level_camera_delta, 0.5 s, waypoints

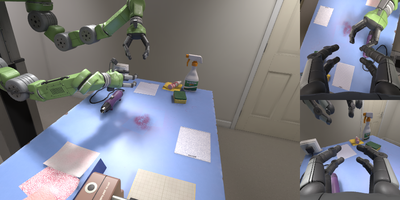R -71 320 791, 60 20 78, 79 3 -61, 37, tips 18 -29 147, 18 24 147, -18 24 147, -18 -24 147. L -47 227 843, 9 84 -53, -100 10 -1, 55, tips 18 36 147, 18 -35 147, -18 -35 147, -18 35 147. Camera 465, 3 48 87, 100 -7 0

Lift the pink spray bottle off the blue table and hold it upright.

R468490444490518522531t500487500i500518499m500519500r500482500 L536511529523519470501t500500500i500500500m500500500r500500500
